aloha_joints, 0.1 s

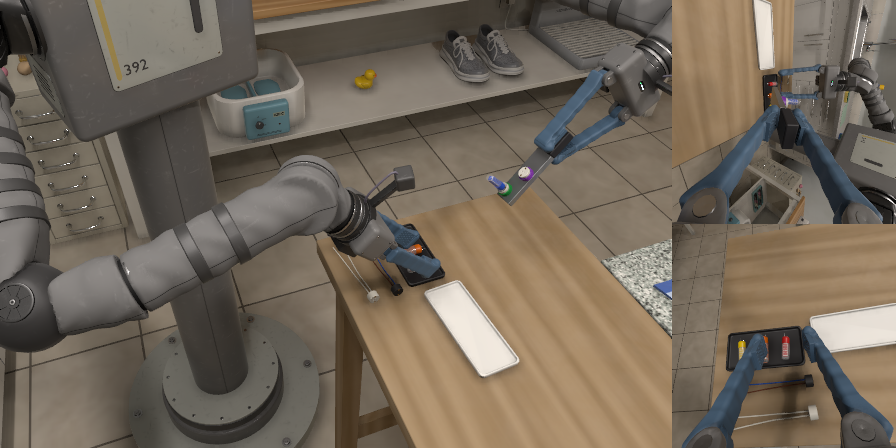R joints 57 16 -75 103 -143 66 -11, 478 176 48, 19 68 -71, 96 -27 0, 48. L joints 80 60 -78 61 -85 124 -62, 537 369 190, -18 -80 -58, -33 -50 80, 13. Camera 869 -301 695, -56 45 -70, 63 78 0
[1.393, 1.041, -1.359, 1.070, -1.491, 2.172, -1.087, 0.10, 0.995, 0.279, -1.310, 1.803, -2.498, 1.150, -0.191, 0.39]

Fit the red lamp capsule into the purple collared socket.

[1.393, 1.041, -1.359, 1.070, -1.491, 2.173, -1.087, 0.01, 0.983, 0.277, -1.312, 1.815, -2.551, 1.160, -0.140, 0.14]
